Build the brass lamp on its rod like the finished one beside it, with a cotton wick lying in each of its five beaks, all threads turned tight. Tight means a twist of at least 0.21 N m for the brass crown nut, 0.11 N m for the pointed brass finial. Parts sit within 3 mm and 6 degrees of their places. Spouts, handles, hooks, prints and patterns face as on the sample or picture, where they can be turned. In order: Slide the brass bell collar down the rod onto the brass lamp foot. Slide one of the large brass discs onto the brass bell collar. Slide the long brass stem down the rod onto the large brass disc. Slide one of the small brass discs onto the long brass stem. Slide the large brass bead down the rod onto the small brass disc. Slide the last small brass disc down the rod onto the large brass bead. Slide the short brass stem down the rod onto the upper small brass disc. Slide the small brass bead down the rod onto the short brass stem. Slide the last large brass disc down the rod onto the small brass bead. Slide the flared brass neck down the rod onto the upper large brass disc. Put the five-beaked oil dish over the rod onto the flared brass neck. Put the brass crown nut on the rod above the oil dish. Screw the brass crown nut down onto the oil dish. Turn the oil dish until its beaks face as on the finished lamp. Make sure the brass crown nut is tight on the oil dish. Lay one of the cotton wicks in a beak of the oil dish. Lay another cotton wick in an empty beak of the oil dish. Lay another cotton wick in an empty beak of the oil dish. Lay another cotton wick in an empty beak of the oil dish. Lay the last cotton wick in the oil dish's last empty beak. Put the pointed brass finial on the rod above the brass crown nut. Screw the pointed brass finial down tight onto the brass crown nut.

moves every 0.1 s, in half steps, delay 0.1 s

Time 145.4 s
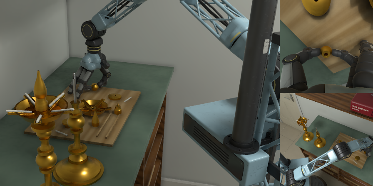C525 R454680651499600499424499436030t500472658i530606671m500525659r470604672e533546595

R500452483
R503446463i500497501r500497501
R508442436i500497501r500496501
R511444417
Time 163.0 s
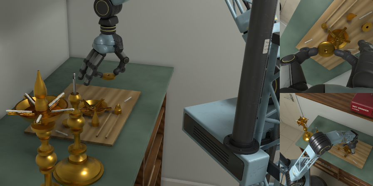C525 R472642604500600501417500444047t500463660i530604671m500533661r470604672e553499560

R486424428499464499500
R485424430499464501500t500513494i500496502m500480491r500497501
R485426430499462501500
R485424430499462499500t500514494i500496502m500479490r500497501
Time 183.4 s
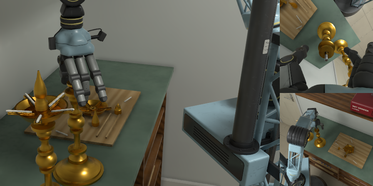C525 R456612504500600500552500414124t500426676i530624657m500573678r470625657e555488531

Rt500487500m500511500
Rt500489500m500510500
Rm500507500
Rt500496500
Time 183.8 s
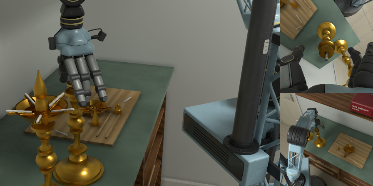C525 R456612504500600500552500414148t500414676i530624657m500585678r470625657e555488531

hold
hold
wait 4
R506498503
R515496507
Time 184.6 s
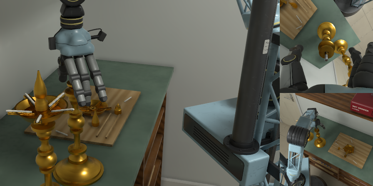C525 R456611504500600500552500414152t500411676i530624657m500587678r470625657e555488531

R531492517
R548486529
R557484536500502500500
R559488540501506499500
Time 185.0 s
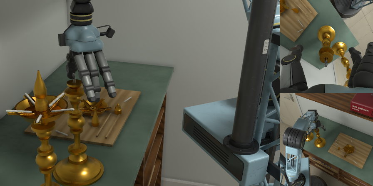C525 R465609509499600500551500414152t500411676i530624657m500587678r470624657e565484528

R550502552500514497500
R539518563499522499500
R527534571500530500500
R516542571501536499500
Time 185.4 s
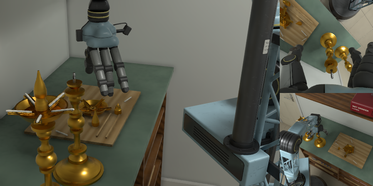C525 R473611520500600500541500409152t500411676i530624657m500587678r470624657e572482526

R509548569501538499500
R505548571500538500500
R506548569500538500500
R503546569500538500500
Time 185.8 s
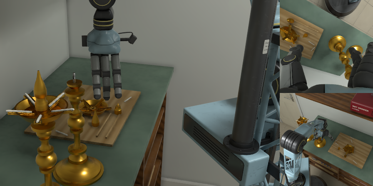C525 R475622537500600500510500400152t500411676i530624657m500587678r470624657e568484533

R499546568501538501500
R498546569501538501500
R496544568500536500500
R489544569500536500500
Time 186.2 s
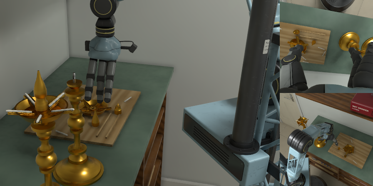C525 R475632551500600499482499402152t500411676i530624657m500587678r470624657e562488541

R486544569503538500500
R485542568503538500500
R482540568501538501500
R478540569501538501500
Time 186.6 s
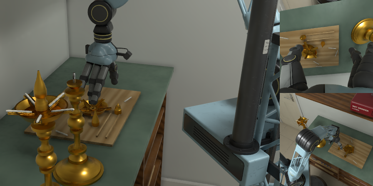C525 R472640564500600500458500409152t500411676i530624657m500587678r470624657e556492547

R474540568501536501500
R471540567501536501500
R472540569500538500500
R472540569500538500500
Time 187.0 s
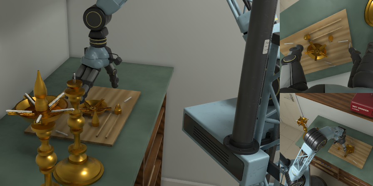C525 R465650580500600500432500427152t500411676i530624657m500587678r470624657e545502557

R472540566501536501500e457538522
R472540566501536501500
R475536563501534501500
R478532555501530501500
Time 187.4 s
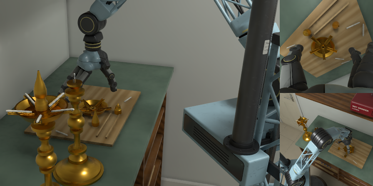C525 R459659594501600499415500448152t500411676i530624657m500587678r470624657e536510562

R484522541501522501500
R490514524501514501500
R494506514501508501500
hold
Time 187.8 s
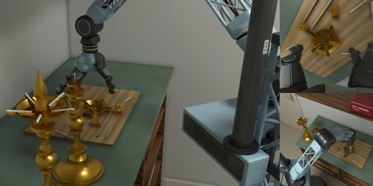C525 R456662601500600500409500458152t500411676i530624657m500587678r470624657e533514565

R499500501
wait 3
Ri500499501r500499501
Rt500499500i500491507m500501500r500491507
Rt500497500i500479515m500502500r500479515
Rt500496500i500474517m500503500r500471518
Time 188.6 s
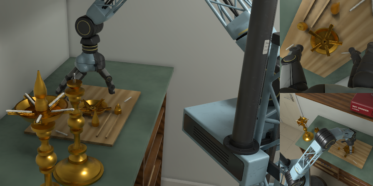C525 R456663601500600500409500459152t500411676i530620661m500588678r470620661e533515565

Ri500475514r500475514
Rr500484508
hold
hold
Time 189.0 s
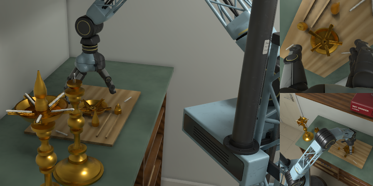C525 R456663601500600500409500459152t500407676i530593677m500590678r470592677e533515565

hold
R500508500t500504500i500496500m500497500r500496500
R500520500t500503501i500497501m500499501r500498501
R500534500500502500500t500509504i500495502m500496502r500495502
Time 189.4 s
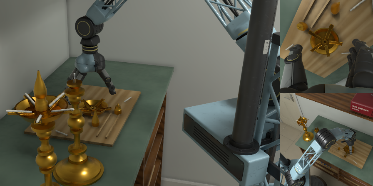C525 R456665601500600500409500459152t500410676i530588678m500588678r470588678e532516565

R501542499t500501500i500498500m500498500r500498500
R501546499t500504501i500498500m500498500r500498500
R501542501t500509502i500495501m500496501r500496501
R501530501t500497498i500501499m500502499r500501499
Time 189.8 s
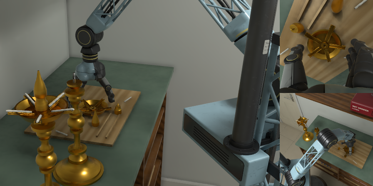C525 R456673601500600500408500460149t500414678i530586679m500586679r470586679e529519567

R500518500t500497499i500501500m500501500r500501500
R500510500t500502500i500498500m500498500r500498500
R500506500t500497498i500501499m500502499r500501499
Rt500502500i500498500m500499500r500499500
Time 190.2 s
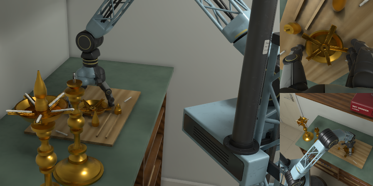C525 R456677601500600500409500460146t500415678i530584679m500585679r470584679e527522569

Rt500496498i500503499m500502499r500502499
R500500500
hold
Rt500501500i500498500m500500499r500499500
Rt500505500i500494500m500496500r500495500
Rt500508500i500491500m500492500r500492500
Rt500510500i500490500m500490500r500490500
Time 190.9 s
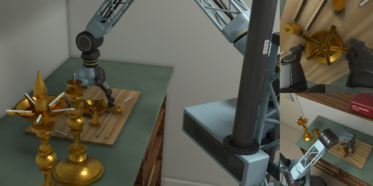C525 R456677601500600500409500460146t500415677i530582678m500584678r470582679e527522568

Rt500509500i500490500m500490500r500490500
Rt500507500i500490500m500502500r500490500
Rt500494500i500489500r500489500
Ri500490500r500489500
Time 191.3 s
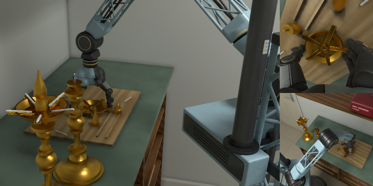C525 R456677601500600500409500460136t500422676i530569678m500581678r470570678e527522568

Rt500501501i500501500m500494501r500502500
Rt500513501i500500501m500489501r500501500
Rt500518501i500498500m500487501r500499500
Rt500515501
